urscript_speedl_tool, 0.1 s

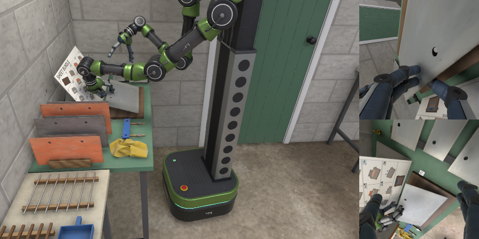R -332 598 1545, -24 92 -31, 75 37 54, 126, tips 0 -75 145, 12 74 146, -12 74 147. L -355 707 1303, 49 62 61, -57 76 -32, 0, tips 0 8 145, 12 -6 145, -12 -6 144. Base. Camera 1583, 3 56 83, 100 -5 0

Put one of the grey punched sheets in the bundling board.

speedl(in_tool([0.000, 0.000, 0.000, 0.00, 0.00, 0.00]), a=5) # right
rq_move(0) # right
set_thumb([0.000, 0.000, 0.000]) # right
set_index([0.000, 0.000, 0.000]) # right
set_middle([0.000, 0.000, 0.000]) # right
speedl(in_tool([0.002, 0.014, 0.008, 0.07, 0.03, -0.04]), a=5) # left
rq_move(255) # left
set_thumb([0.000, 0.000, 0.000]) # left
set_index([0.000, 0.000, 0.000]) # left
set_middle([0.000, 0.000, 0.000]) # left
set_base([0.000, 0.000, 0.00])
